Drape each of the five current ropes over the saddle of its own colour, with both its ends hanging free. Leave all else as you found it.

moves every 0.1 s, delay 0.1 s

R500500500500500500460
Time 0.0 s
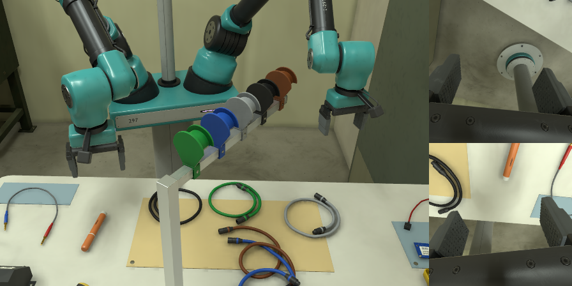C534 R431649449500600501404500473094 L580649495500600500404500474094

R505501502500502500460
R513504506500506501460
R524506510499510501460
R533508514498513501460
R539510517498516502466
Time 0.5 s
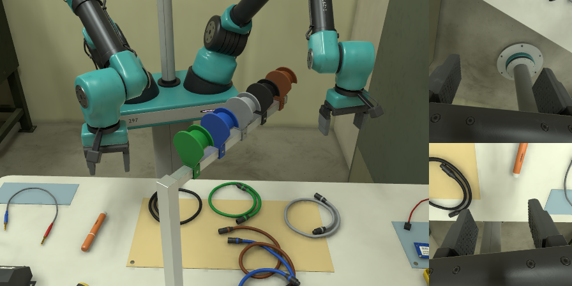C534 R438650452499600499401499484062 L580649495500600500404500474094

R545512519498518502500
R547512521497519502500
R547512521497520502500
R548512522496520501500
R547513522496520501500
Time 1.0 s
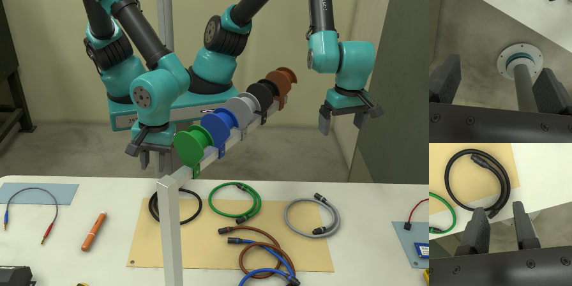C534 R463657462494600496402495519032 L580649495500600500404500474094

R547513523496520501500
R547513523496520501500
R546513524495519501500
R546513525494520500500
R542512523494518500500
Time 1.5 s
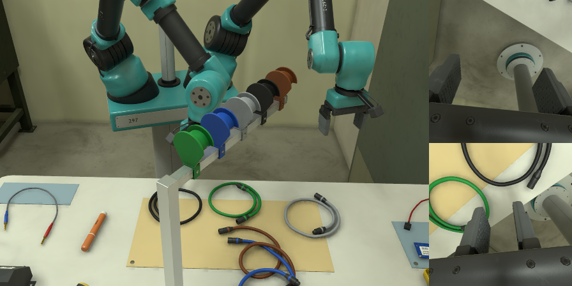C534 R488664475488599490416495554032 L580649495500600500404500474094

R537511520495516500500
R529509516496513500500
R519506511497509500500
R511504506
R504501502500502499500
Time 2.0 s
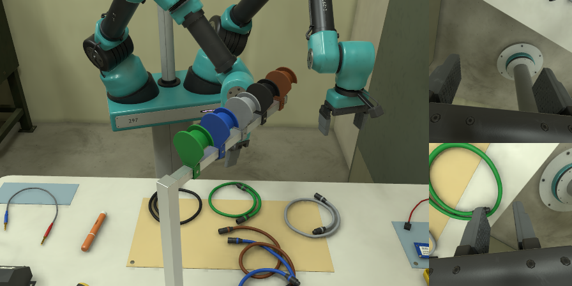C534 R504669484484598486431500573032 L580649495500600500404500474094

hold
R500500500500500500500
R500500500
R495508495500497500500
R488521487500494500500
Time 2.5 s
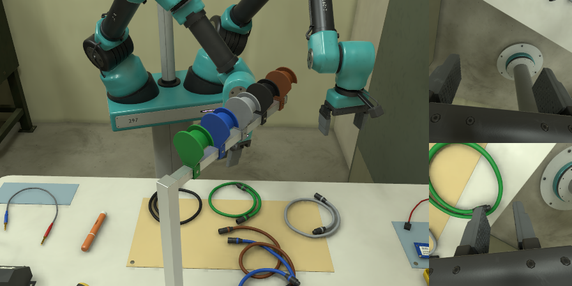C534 R504669484485598486432500573032 L580649495500600500404500474094

R484530483500493501500
R484532483500492500500
R489526488500494500500
R495518495
R499509499
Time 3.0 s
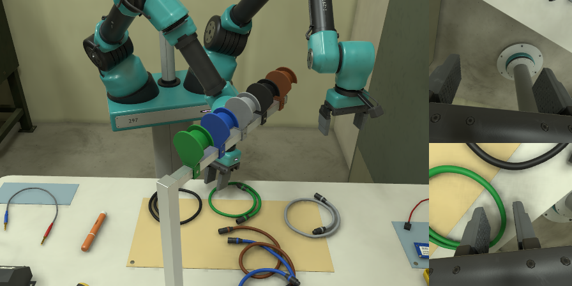C534 R497683476486598484424499565032 L580649495500600500404500474094

hold
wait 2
R500501500
R500503500
R500504500
R500504500
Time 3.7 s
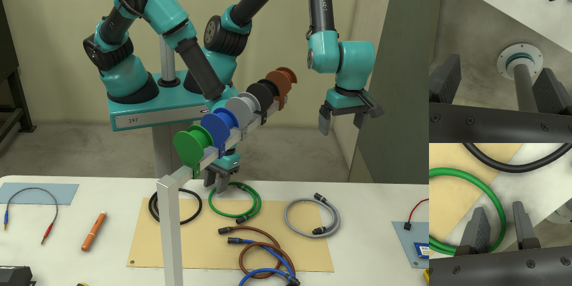C534 R497685476486598484424500565032 L580649495500600500404500474094

R500504500
R500504500
R500504500
R500504500500500499500
R500500500500500500500
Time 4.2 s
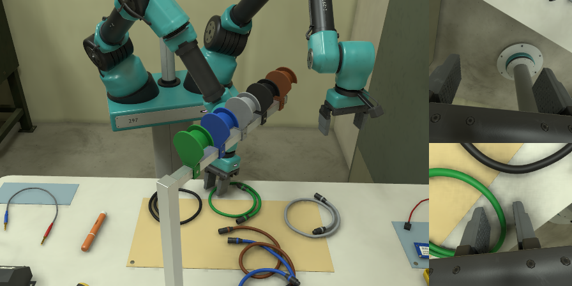C534 R497687476486598484424500565032 L580649495500600500404500474094

hold
hold
hold
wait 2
R500500500500500499468
hold
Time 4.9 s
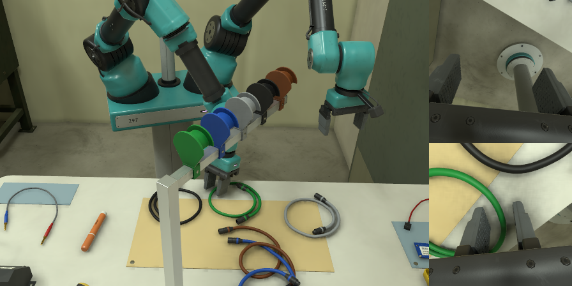C534 R497687476486598484424500565032 L580649495500600500404500474094

hold
hold
R500500499
hold
R500498500
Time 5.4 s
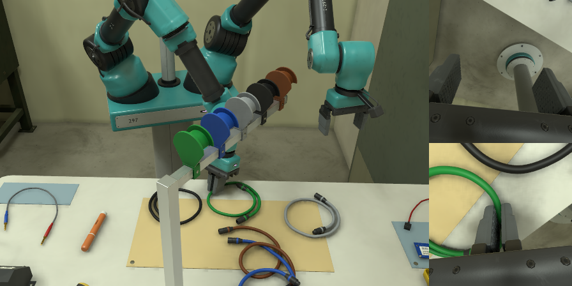C534 R497687476487598484424500565007 L580649495500600500404500474094

R500490501
R500479501499500500500
R502469501499499500500
R505460501498496500500
R508451500497492500500
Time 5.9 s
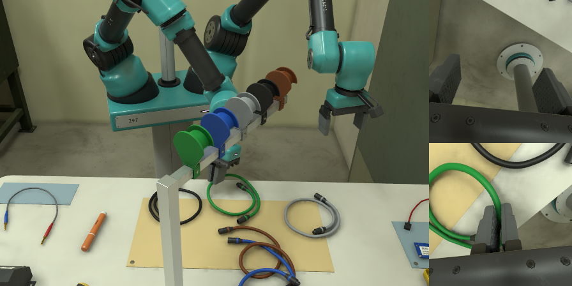C534 R498677477487598483423501563007 L580649495500600500404500474094

R510446499496490500500
R511442499495488499500
R512444500495486499500
R514445499493484500500
R517447499492481500500
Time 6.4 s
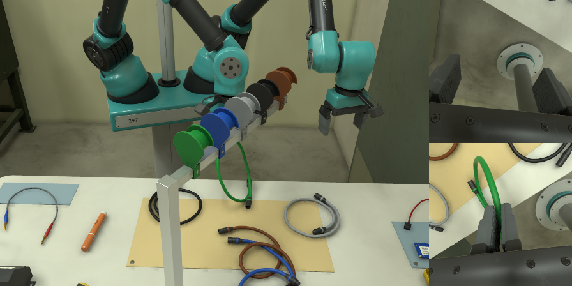C534 R504647476494596472411507544007 L580649495500600500404500474094

R518451498491478501500
R520455499490476501500
R523459499489476501500
R524460499488476501500
R526460499488476501500
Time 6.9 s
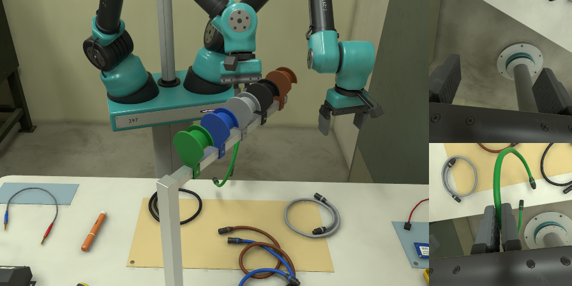C534 R515622475508589455400510501007 L580649495500600500404500474094

R526460499487476501500
R527460498486476501500
R526458498486478500500
R526456497486478501500
R524457496486480501500
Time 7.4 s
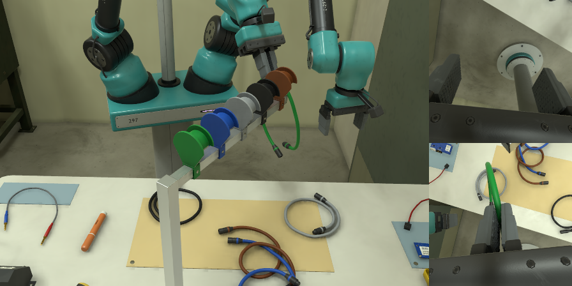C534 R529600475529576442410502457007 L580649495500600500404500474094

R522459496486482500500
R518463496487485500500
R514469497489488500500
R511475498491491500500
R508481498493493500500
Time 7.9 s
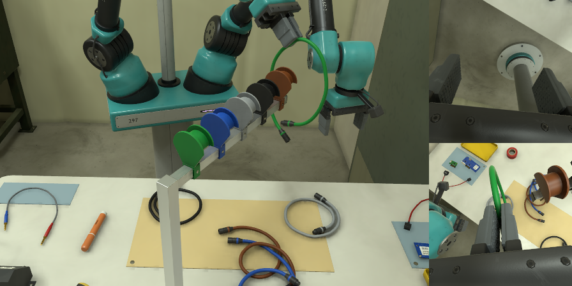C534 R539580473546563437426488434007 L580649495500600500404500474094

R505488499496496500500
R502494499498498500500
hold
hold
hold
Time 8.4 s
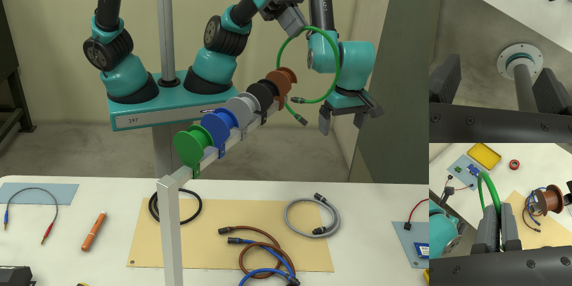C534 R541576472549560436430484431007 L580649495500600500404500474094

hold
hold
hold
hold
hold
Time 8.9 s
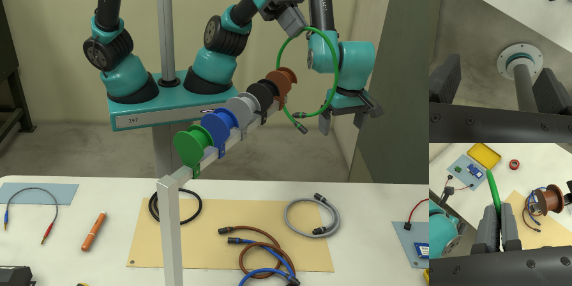C534 R541576472549560436430484431007 L580649495500600500404500474094

hold
hold
hold
hold
hold
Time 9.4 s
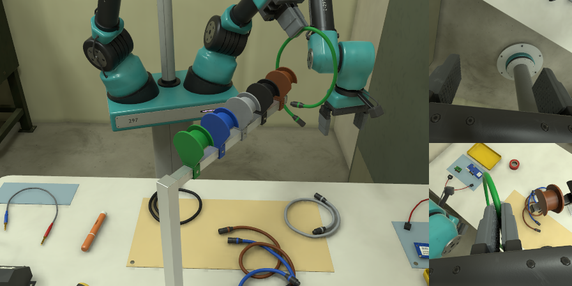C534 R541576472549560436430484431007 L580649495500600500404500474094

hold
hold
hold
hold
hold
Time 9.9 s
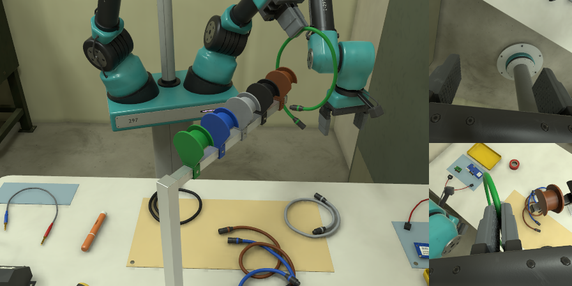C534 R541576472549560436430484431007 L580649495500600500404500474094

hold
hold
hold
hold
hold
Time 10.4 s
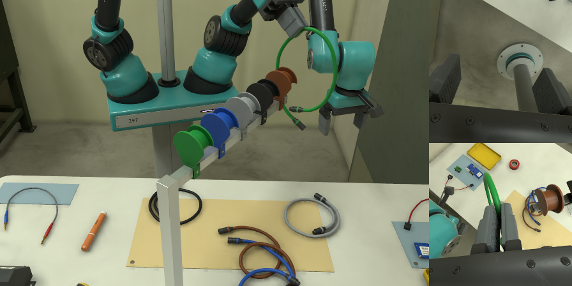C534 R541576472549560436430484431007 L580649495500600500404500474094

hold
hold
hold
hold
R496501492
R490502484
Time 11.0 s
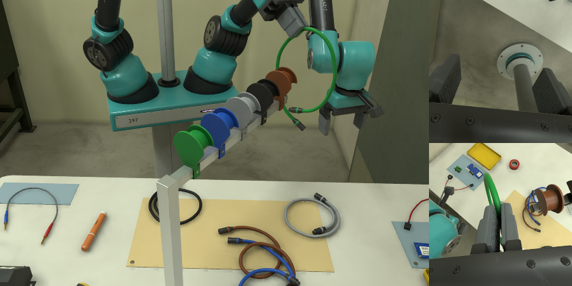C534 R541576472549560436430484431007 L580649495500600500404500474094

R483503475
R479502470
R473502463
R470500460
R468500458
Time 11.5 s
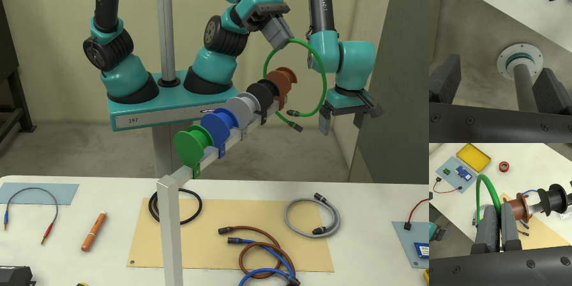C534 R530577456549560437430484431007 L580649495500600500404500474094

R469500460
R469500460
R469499460
R469500460
R470500461
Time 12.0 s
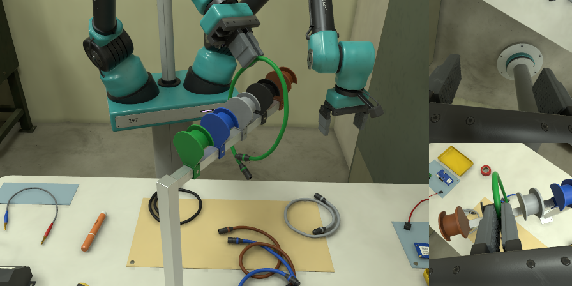C534 R512577434549560437430484431007 L580649495500600500404500474094

R470500461
R469500459
R470500460
R470499461
R473499465
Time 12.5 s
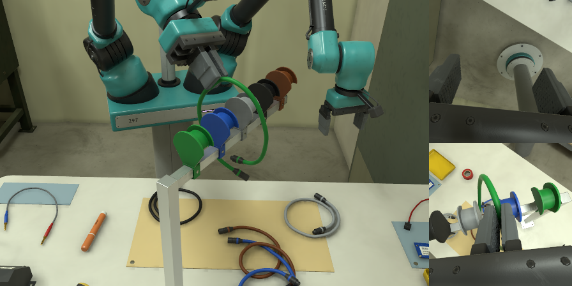C534 R496577412549560437430484431007 L580649495500600500404500474094

R477500470
R481500476
R485501482
R489504487
R490507490
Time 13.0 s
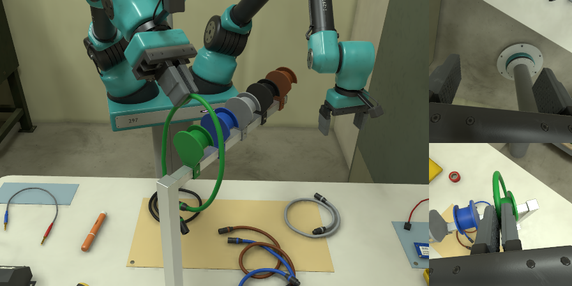C534 R485577399549559436430484431007 L580649495500600500404500474094

R492511495
R495514500
R496516502
R497515502
R497512502
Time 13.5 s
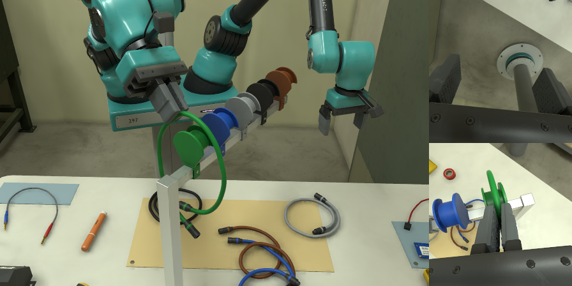C534 R482584397549559436430484431007 L580649495500600500404500474094

R498509502
R498506501
hold
hold
R501499500
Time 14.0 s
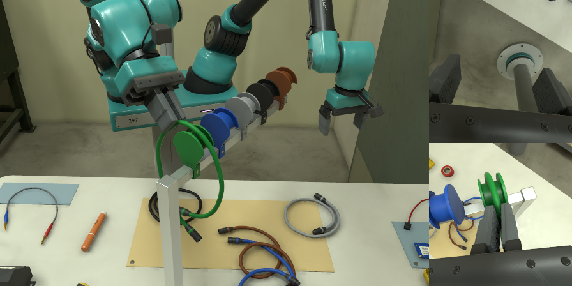C534 R481588398549559436429484431007 L580649495500600500404500474094

hold
hold
hold
hold
hold
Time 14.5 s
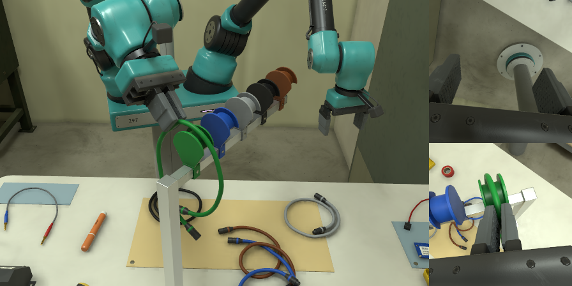C534 R481588398549559436429484431007 L580649495500600500404500474094

hold
hold
hold
hold
hold
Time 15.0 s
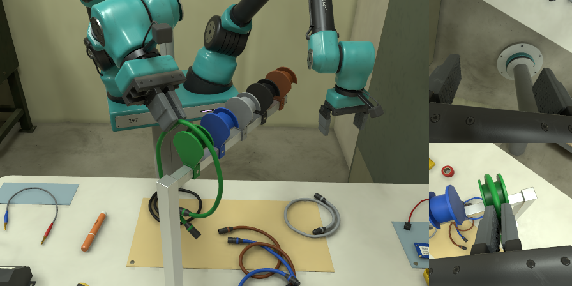C534 R481588398549559436429484431007 L580649495500600500404500474094

hold
hold
hold
hold
hold
R500500500500500500515
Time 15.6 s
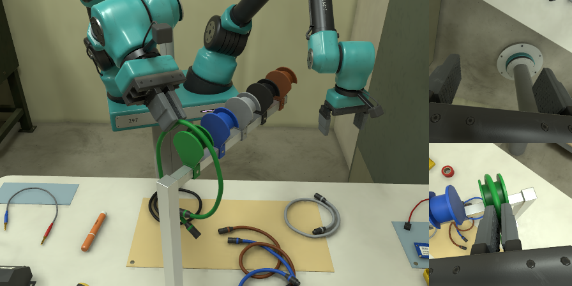C534 R481588398549559436429484431007 L580649495500600500404500474094

hold
hold
hold
hold
hold
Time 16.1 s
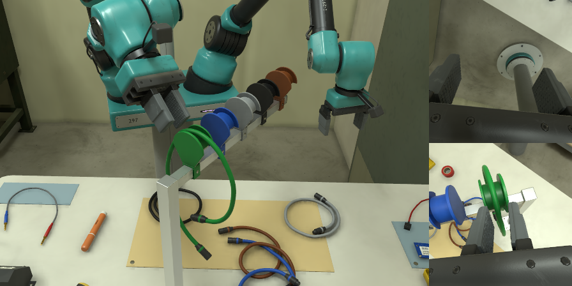C534 R481588398549559436429484431022 L580649495500600500404500474094

hold
hold
hold
hold
hold
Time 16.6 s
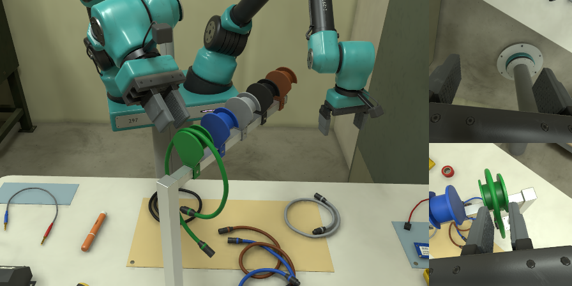C534 R481588398549559436429484431022 L580649495500600500404500474094

hold
hold
hold
hold
hold
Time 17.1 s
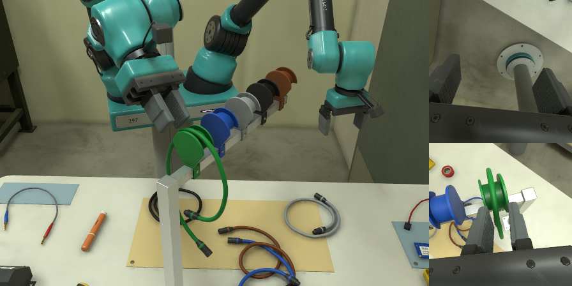C534 R481588398549559436429484431022 L580649495500600500404500474094

hold
hold
hold
hold
hold
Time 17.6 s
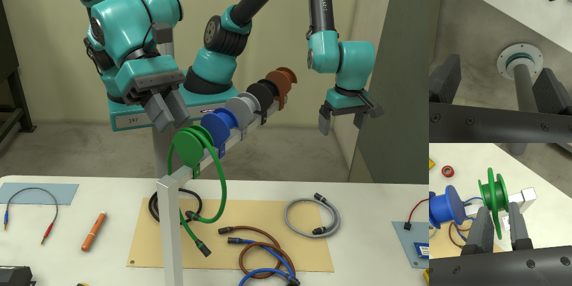C534 R481588398549559436429484431022 L580649495500600500404500474094

R496492505
R492485512
R492487524505502501500
R496499535511504502510
R504518539515507502500
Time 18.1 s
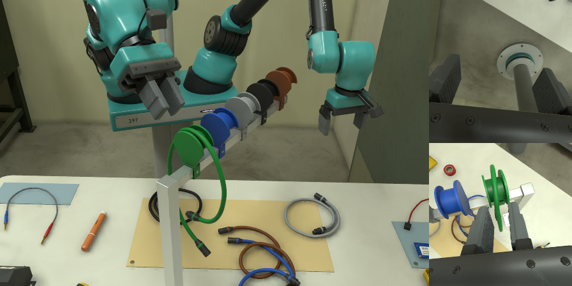C534 R479584404548561438429486431022 L580649495500600500404500474094

R511536536518509502500
R516549527518511503500
R517553517516513503500
R519558510514515503500
R518558506512515503500
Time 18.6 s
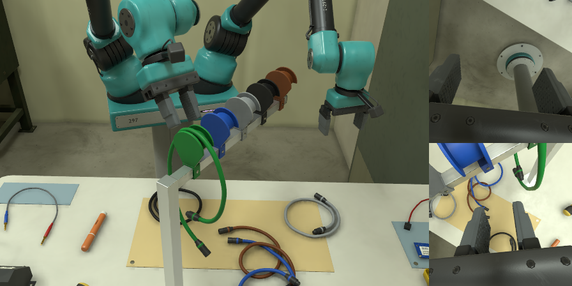C534 R484603420535580451417502444032 L580649495500600500404500474094

R517557504510515502500
R517558504508516502500
R517557503506516502500
R518556503505516501500
R518556505504517501500
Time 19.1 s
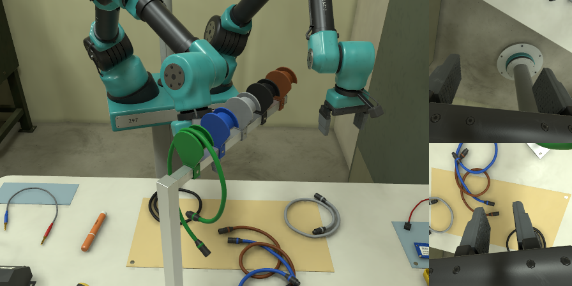C534 R494634422518589459404506471032 L580649495500600500404500474094

R519555506503517501500
R521553507502518501500
R524548506501519502500
R525540505500519503500
R524532504499517503500
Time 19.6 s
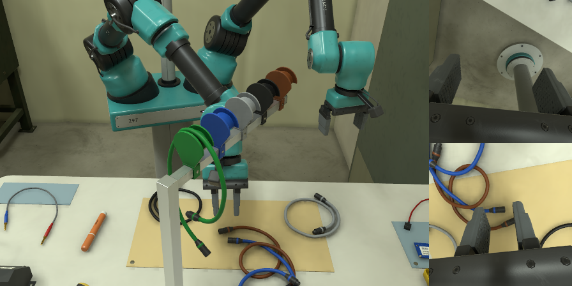C534 R505663425502592460400504504032 L580649495500600500404500474094

R519521503498512503500
R512513502499508502500
R506506500499504501500
hold
R500500500500500500500
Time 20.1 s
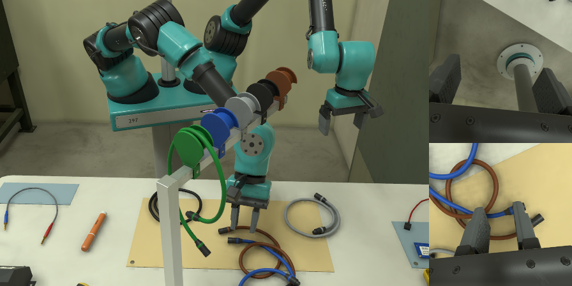C534 R513674427489591459403500525032 L580649495500600500404500474094

hold
R500501499
R499506493
R498512486
R498517481
R498518479
